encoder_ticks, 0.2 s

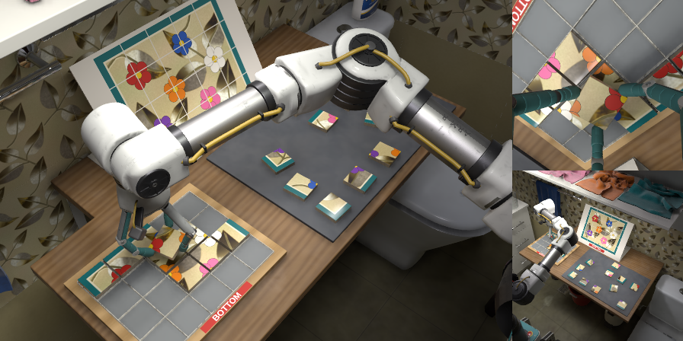R joints 116 11 -100 83 107 -94 64, 635 11 61, -4 -15 -99, 99 10 -5, 54, tips 0 -30 199, 30 18 199, -30 17 200. Torso joints 245. Base. Camera 204 388 859, 36 -56 -74, -84 -55 1
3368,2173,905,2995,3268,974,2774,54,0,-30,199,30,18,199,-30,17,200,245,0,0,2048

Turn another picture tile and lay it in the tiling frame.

3358,2076,897,2899,3274,975,2894,39,0,-27,199,23,15,198,-22,13,198,245,0,0,2048
